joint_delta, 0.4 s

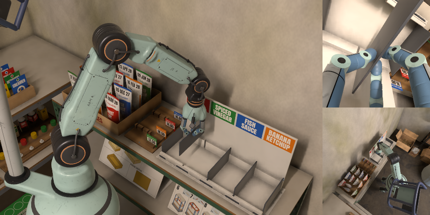R joints 50 19 107 8 50 -125, 290 -347 158, 0 2 -100, 34 94 2, 8, tips 0 -8 147, 12 7 147, -12 7 147. Torso joints 284. Base. Camera -719 -572 1146, 72 26 -64, 33 -94 -1

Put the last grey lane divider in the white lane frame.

R504543495501461492492t500512494i499492498m501492498 B500500500
